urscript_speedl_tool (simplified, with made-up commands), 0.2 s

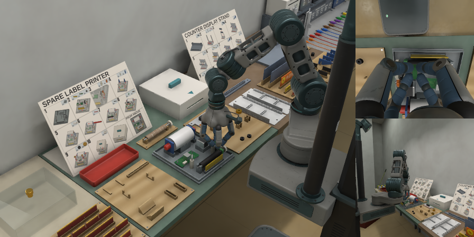R 164 1043 1327, 8 100 -5, -100 7 -5, 15, tips 0 -17 156, 17 0 157, 0 17 156, -17 0 157. Base. Camera 1130, 1 58 82, 100 -2 0

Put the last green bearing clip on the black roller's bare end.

speedl(in_tool([0.180, 0.187, 0.012, 0.00, 0.00, 0.00]), a=5)
rq_move(255)
set_thumb([0.000, 0.000, 0.000])
set_index([0.000, 0.000, 0.000])
set_middle([0.000, 0.000, 0.000])
set_ring([0.000, 0.000, 0.000])
set_base([0.000, 0.000, 0.00])
